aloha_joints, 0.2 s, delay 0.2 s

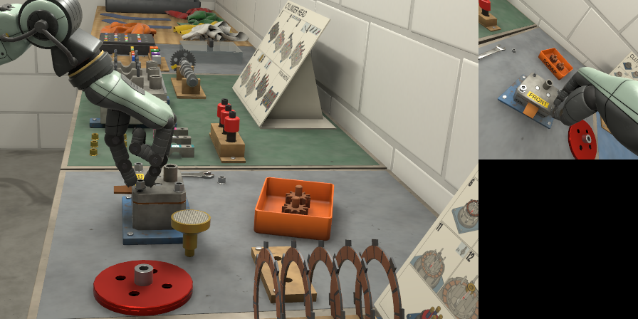R joints -12 -7 120 9 -78 -14, 492 137 96, -1 0 -100, 89 45 -1, 1, tips 20 42 148, 21 70 151, 8 54 75, -13 52 67. Torso joints 771. Camera 911 -761 452, -27 91 -31, 95 30 5
[-0.205, -0.115, 2.091, 0.158, -1.357, -0.244, 0.00, 0.020, 0.042, 0.148, 0.021, 0.070, 0.151, 0.008, 0.054, 0.075, -0.013, 0.052, 0.067, 0.771]

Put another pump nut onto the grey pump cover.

[-0.206, -0.116, 2.092, 0.158, -1.357, -0.242, 0.08, 0.020, 0.037, 0.148, 0.020, 0.076, 0.151, 0.008, 0.054, 0.075, -0.013, 0.052, 0.067, 0.771]
